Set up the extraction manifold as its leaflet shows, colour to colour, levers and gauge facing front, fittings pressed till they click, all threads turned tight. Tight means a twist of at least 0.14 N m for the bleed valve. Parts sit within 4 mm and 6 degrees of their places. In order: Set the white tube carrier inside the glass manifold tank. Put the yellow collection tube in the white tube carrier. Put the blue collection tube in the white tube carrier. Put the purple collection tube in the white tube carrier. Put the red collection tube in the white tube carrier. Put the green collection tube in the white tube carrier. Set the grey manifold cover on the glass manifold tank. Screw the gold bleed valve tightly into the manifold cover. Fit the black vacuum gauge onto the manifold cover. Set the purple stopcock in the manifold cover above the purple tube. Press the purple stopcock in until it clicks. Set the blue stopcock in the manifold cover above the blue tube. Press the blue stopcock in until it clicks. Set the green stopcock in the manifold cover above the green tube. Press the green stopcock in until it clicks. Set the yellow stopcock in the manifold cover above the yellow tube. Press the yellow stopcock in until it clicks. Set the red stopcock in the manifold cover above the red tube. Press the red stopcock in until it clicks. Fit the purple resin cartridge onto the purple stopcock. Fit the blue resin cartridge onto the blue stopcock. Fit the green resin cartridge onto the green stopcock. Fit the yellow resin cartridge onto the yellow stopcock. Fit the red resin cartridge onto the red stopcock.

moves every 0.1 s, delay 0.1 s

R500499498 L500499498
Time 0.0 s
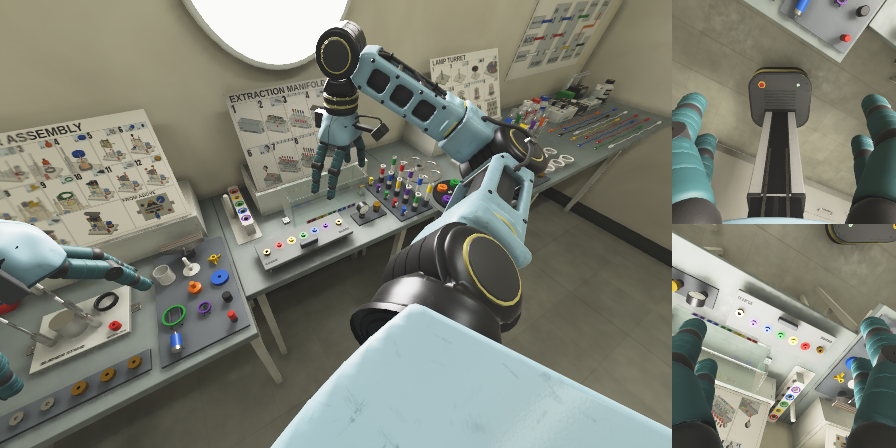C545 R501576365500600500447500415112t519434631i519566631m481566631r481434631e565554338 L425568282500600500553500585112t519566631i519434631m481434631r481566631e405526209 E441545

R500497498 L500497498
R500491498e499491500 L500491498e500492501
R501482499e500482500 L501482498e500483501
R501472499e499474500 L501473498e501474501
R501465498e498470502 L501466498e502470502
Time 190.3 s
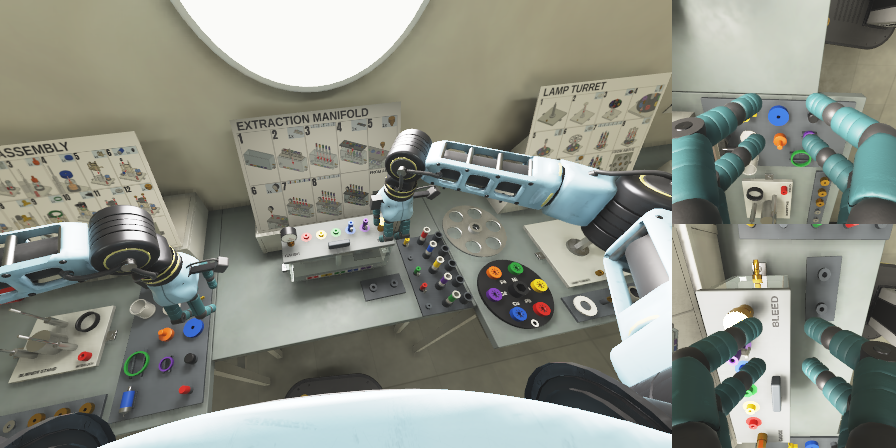C554 R532626335500600501517501402030t519476631i519523631m481523631r481477631e598562295 L432623293500600500520500402032t519524631i519476631m481476631r481523631e373546250 E495555

R551551480
R541560484
R528563488500501500500
R517558492
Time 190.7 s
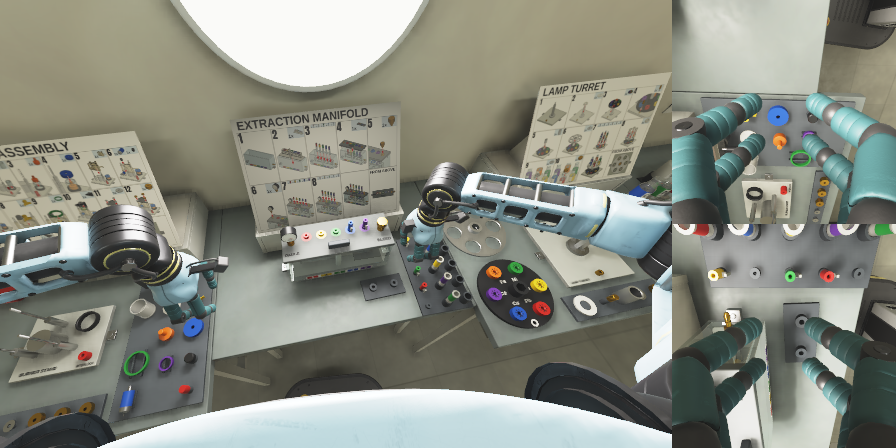C554 R549641329500600500517500402031t519476631i519523631m481523631r481477631e608564285 L432623293500600500520500402032t519524631i519476631m481476631r481523631e373546250 E495555

R509546495
R504532497
R502518498
hold
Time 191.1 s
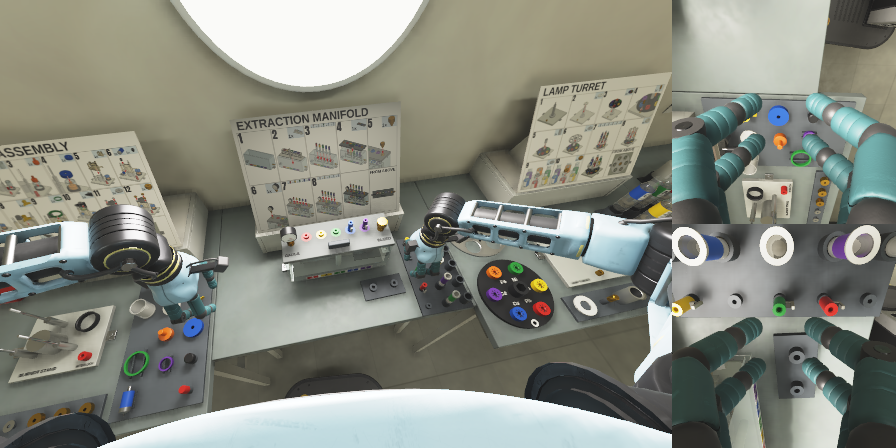C554 R554657327500600500517500401031t519476631i519523631m481523631r481477631e608569283 L432623293500600500520500402032t519524631i519476631m481476631r481523631e373546250 E495555

R500503498500500500500
R500500499
hold
R500499499
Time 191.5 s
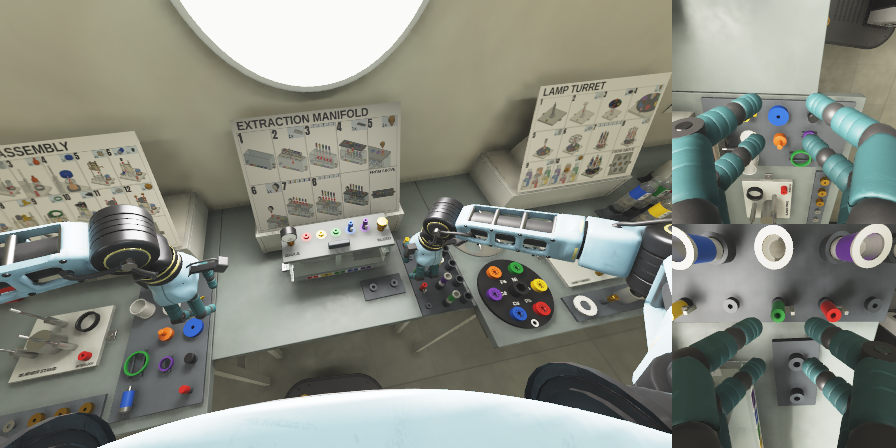C554 R554659327500600500517500401031t519476631i519523631m481523631r481477631e607570283 L432623293500600500520500402032t519524631i519476631m481476631r481523631e373546250 E495555

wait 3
R499500499
hold
hold
R500499499
hold
hold
R500505499
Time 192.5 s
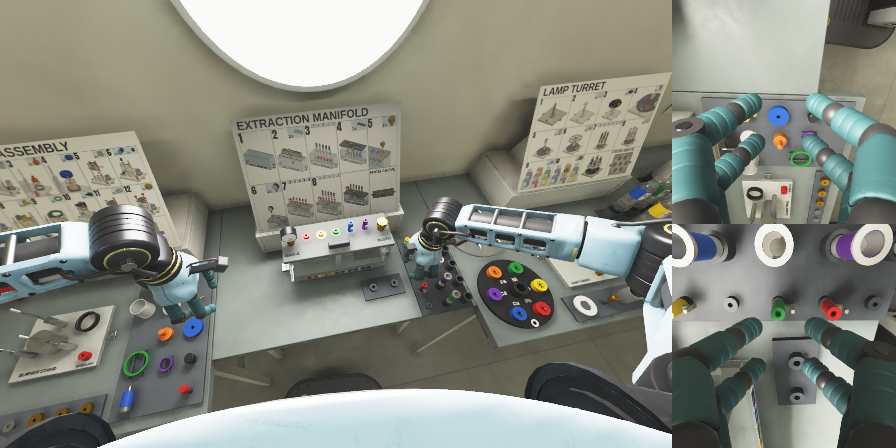C554 R554659327500600500517500401031t519476631i519523631m481523631r481477631e607570283 L432623293500600500520500402032t519524631i519476631m481476631r481523631e373546250 E495555

R500511500
R500519499
R500522500
R501520499
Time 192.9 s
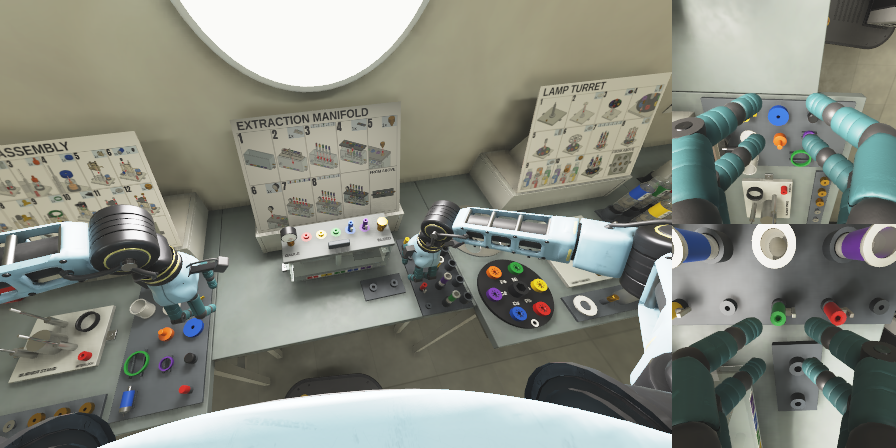C554 R554662327500600500517500401031t519476631i519523631m481523631r481477631e606571284 L432623293500600500520500402032t519524631i519476631m481476631r481523631e373546250 E495555

R501516499
hold
R500505499
hold
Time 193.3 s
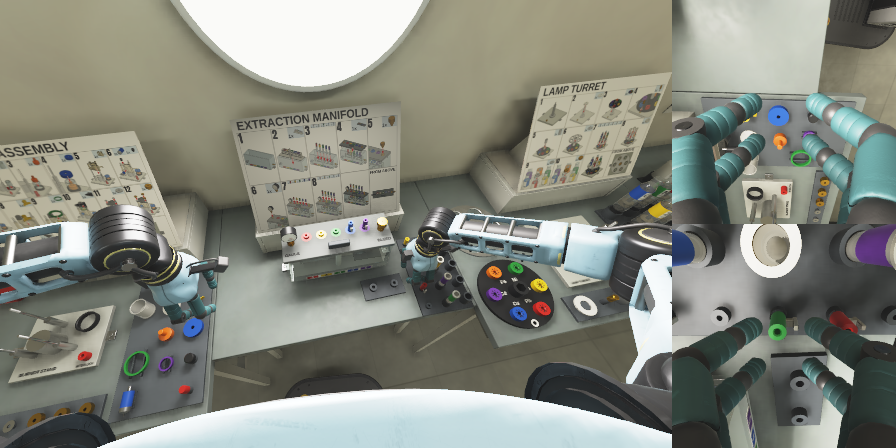C554 R554667327500600500517500401031t519476631i519523631m481523631r481477631e604573284 L432623293500600500520500402032t519524631i519476631m481476631r481523631e373546250 E495555

hold
hold
hold
Rt500511500i500495500m500490500r500505500
hold
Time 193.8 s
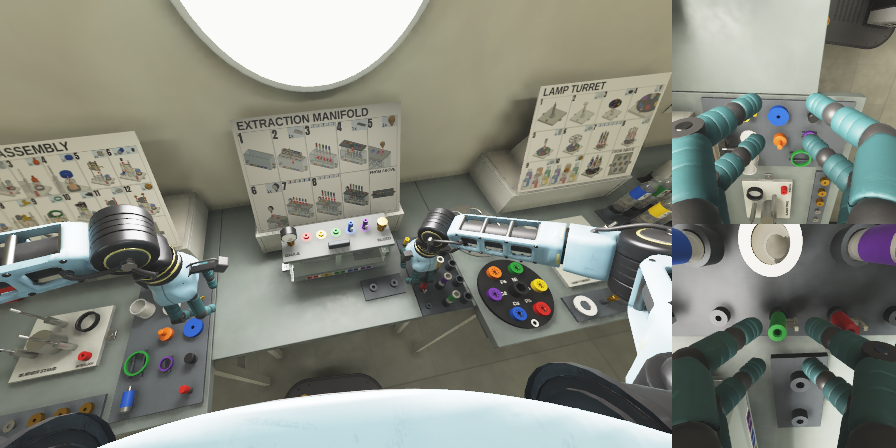C554 R554668327500600500517500401030t519477631i519523631m481523631r481477631e604574284 L432623293500600500520500402032t519524631i519476631m481476631r481523631e373546250 E495555

Rt500505500i500495500m500495500r500505500
Rt500501500i500499500m500496500r500505500
Rr500505500
Rt500502499i500497499m500498499r500502499
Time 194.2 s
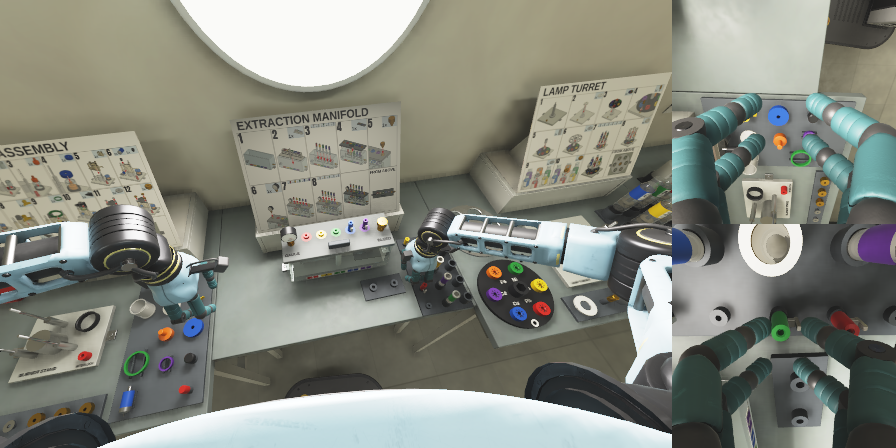C554 R554668327500600500517500401020t519484632i519520632m481515631r481483631e604574284 L432623293500600500520500402032t519524631i519476631m481476631r481523631e373546250 E495555

Rt500507498i500489497m500492497r500507497
Rt500511496i500482494m500485494r500514494
Rt500514494i500479491m500483492r500517492
Rr500512495
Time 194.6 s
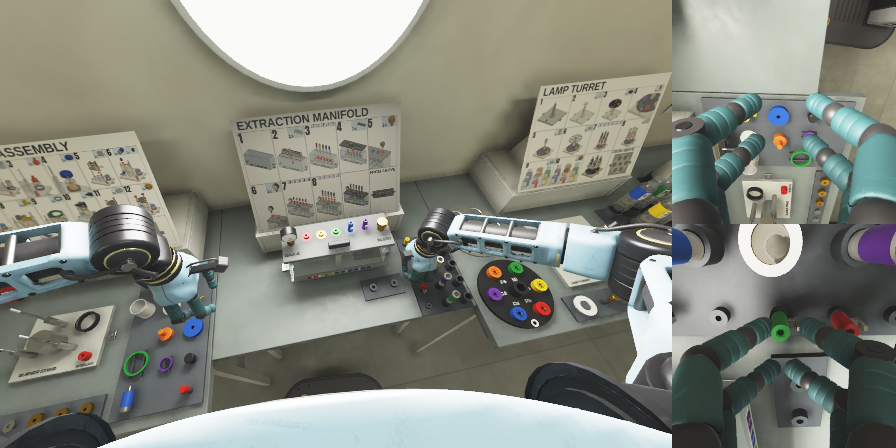C554 R554668327500600500517500401017t519485631i519518631m481505628r481492628e604574284 L432623293500600500520500402032t519524631i519476631m481476631r481523631e373546250 E495555

Rt500514494i500479491m500490495r500510495
Rr500510496
Rt500511496i500482493m500493497r500507497
Rt500508498i500488496m500499500r500501500
Rt500506498i500490496m500501500r500499500
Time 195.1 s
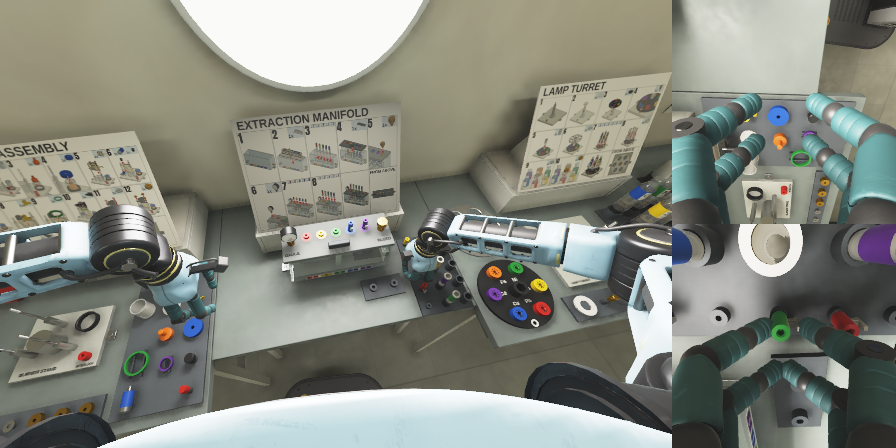C554 R554668327500600500517500401016t519486631i519518631m481505628r481493628e604574284 L432623293500600500520500402032t519524631i519476631m481476631r481523631e373546250 E495555

Ri500490497
Rm500499500
R500495499r500501500
R500487499
